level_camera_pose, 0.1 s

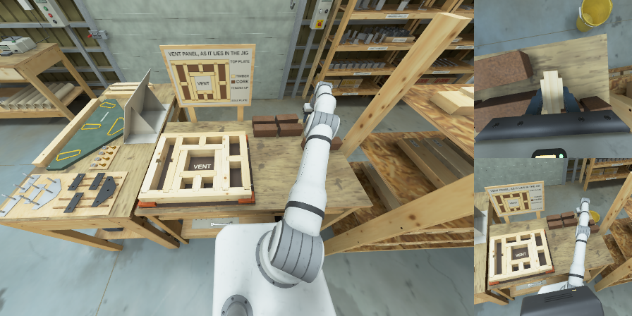R 451 641 802, 6 99 14, 100 -5 -5, 37. Base. Head -2 52. Camera 718, 0 79 62, 100 0 0
R613660451506599514600495495037 B500500500 E500500

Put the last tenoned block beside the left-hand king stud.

R611647449506599514600495497025 E500499
